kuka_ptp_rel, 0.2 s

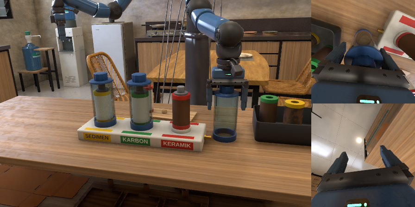R joints -7 35 79 0 -114 7, 620 -149 294, 0 0 -100, 0 100 0, 94. L joints 76 33 51 0 -83 163, 215 739 114, 0 0 -100, 85 -52 0, 94. Torso joints 830. Base. Camera 733 1419 409, -35 -88 -32, -92 39 -4

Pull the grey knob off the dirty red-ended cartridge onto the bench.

L: PTP_REL {A1 0.03, A2 -0.56, A3 2.91, A4 0.00, A5 -2.37, A6 -0.03}
